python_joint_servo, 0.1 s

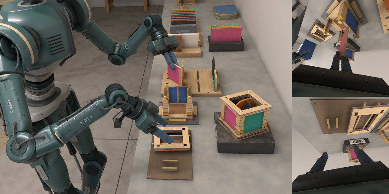R joints 30 38 -29 109 41 -71 14, 553 -197 130, 63 28 -73, -40 92 0, 82. L joints 25 24 -9 117 50 -89 -12, 507 160 186, 52 -50 -69, 69 73 -1, 7. Torso joints 486. Base. Camera 759 -1009 758, -27 82 -51, 96 27 -6
right.servo_j([0.524, 0.665, -0.502, 1.902, 0.709, -1.237, 0.237])
right.gripper.move(0.082)
left.servo_j([0.438, 0.420, -0.161, 2.040, 0.866, -1.557, -0.211])
left.gripper.move(0.007)
torso.move(0.486)
base.move(0.000, 0.000, 0.000)

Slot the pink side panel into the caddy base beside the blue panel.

left.servo_j([0.468, 0.433, -0.171, 1.994, 0.997, -1.574, -0.340])
left.gripper.move(0.000)
